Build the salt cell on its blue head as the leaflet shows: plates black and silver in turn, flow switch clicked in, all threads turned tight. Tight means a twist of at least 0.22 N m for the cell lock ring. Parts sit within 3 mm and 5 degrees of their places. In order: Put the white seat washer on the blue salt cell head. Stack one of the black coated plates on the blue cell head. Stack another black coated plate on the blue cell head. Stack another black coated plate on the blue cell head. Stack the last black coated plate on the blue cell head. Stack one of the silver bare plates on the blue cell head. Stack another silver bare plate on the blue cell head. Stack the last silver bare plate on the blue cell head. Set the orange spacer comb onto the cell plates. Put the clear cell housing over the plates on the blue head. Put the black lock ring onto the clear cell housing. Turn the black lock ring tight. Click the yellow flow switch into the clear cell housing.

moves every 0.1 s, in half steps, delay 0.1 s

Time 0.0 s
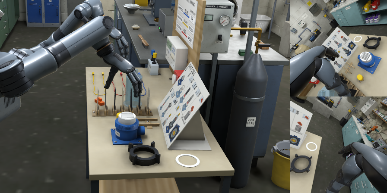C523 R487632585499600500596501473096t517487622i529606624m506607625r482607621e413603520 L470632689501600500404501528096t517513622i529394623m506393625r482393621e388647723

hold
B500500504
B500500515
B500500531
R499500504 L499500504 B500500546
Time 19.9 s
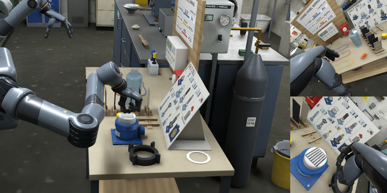C523 R494681635498600499593502537000t517539607i524550608m506544569r487541562e459651538 L398632750501600500407501463096t517513622i529394623m506393625r482393621e312647727

R463512548
R478528527
R490524510
hold
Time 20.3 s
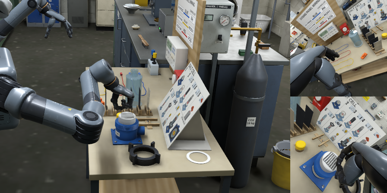C523 R485683646497600499593503537000t517539607i524550608m506544569r487541562e461653547 L398632750501600500407501463096t517513622i529394623m506393625r482393621e312647727

hold
R499500501i500499499
R503494500t500501499
R517470492t500497500i500503500m500500501r500500501
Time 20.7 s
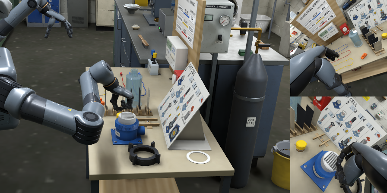C523 R485684647497600499593503537000t517539607i524550608m506544569r487541562e461654548 L398632750501600500407501463096t517513622i529394623m506393625r482393621e312647727

R538448482t500490501i501511501m500500504r500499503
R574468464t500487501i501516501m500500506r500499505
R607502449t500489501
R624518441t500494500
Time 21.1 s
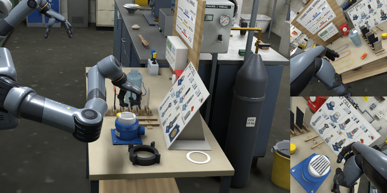C523 R493677643497600499593503537004t517531608i525561609m506544573r487540565e462651545 L397632750501600500407501463096t517513622i529394623m506393625r482393621e312647727

R628516439500500497500e495488474
R627514441
R624516441
R619528442
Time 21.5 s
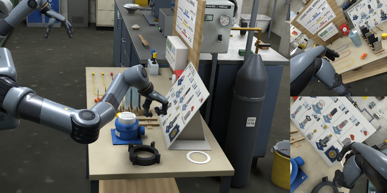C523 R523681629498600499593503537014t517525608i526567609m506544575r487540567e460649540 L398632750501600500407501463096t517513622i529394623m506393625r482393621e312647727

R618542443501500496500
R611562448
R600576453
R580584464
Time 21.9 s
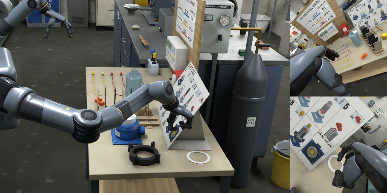C523 R548691617498600499593502537014t517525608i526567609m506544575r487540567e461650544 L398632750501600500407501463096t517513622i529394623m506393625r482393621e312647727

R560584472
R536576482
R517562492500498497500
R507538499
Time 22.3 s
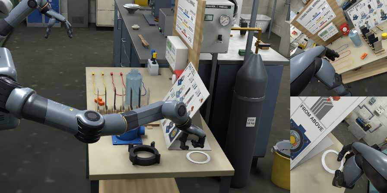C523 R559708612499600500593501537014t517525608i526567609m506544575r487540567e462655552 L398632750501600500407501463096t517513622i529394623m506393625r482393621e312647727

hold
hold
hold
R499512501
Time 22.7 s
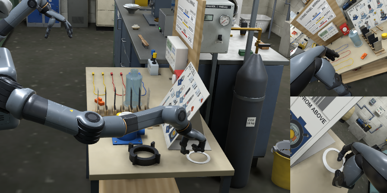C523 R560711612500600500593501538014t517525608i526567609m506544575r487540567e461657554 L398632750501600500407501463096t517513622i529394623m506393625r482393621e312647727

R499524501e497506503
R499530501e497504503
R500530500501502499500
R499530501
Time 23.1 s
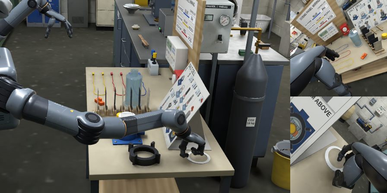C523 R559716612500600500593500538014t517525608i526567609m506544575r487540567e461658555 L398632750501600500407501463096t517513622i529394623m506393625r482393621e312647727

R499528501
R499516501
hold
R499506499
